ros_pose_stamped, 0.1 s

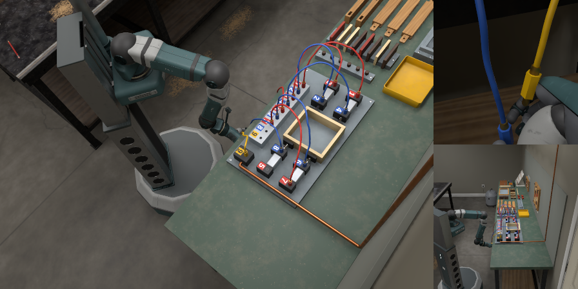R 437 -185 626, 71 22 -67, 19 -97 -12, 14, tips 18 26 107, 18 68 108, 6 43 74. Base. Camera 327 -1014 2100, -3 50 -87, 96 -22 -16
pose: {position: {x: 0.4372, y: -0.1854, z: 0.6260}, orientation: {x: -0.912, y: -0.064, z: -0.395, w: 0.092}}
gripper: {position: 0.0141}
thumb: {thumb_x: 0.0176, thumb_y: 0.0264, thumb_z: 0.1066}
index: {index_x: 0.0177, index_y: 0.0676, index_z: 0.1075}
middle: {middle_x: 0.0058, middle_y: 0.0432, middle_z: 0.0740}
base: {forward: 0.0000, left: 0.0000, turn_left: 0.000}

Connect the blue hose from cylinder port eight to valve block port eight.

pose: {position: {x: 0.4370, y: -0.1853, z: 0.6260}, orientation: {x: -0.911, y: -0.064, z: -0.396, w: 0.092}}
thumb: {thumb_x: 0.0175, thumb_y: 0.0263, thumb_z: 0.1065}
index: {index_x: 0.0177, index_y: 0.0675, index_z: 0.1075}
middle: {middle_x: 0.0058, middle_y: 0.0433, middle_z: 0.0742}
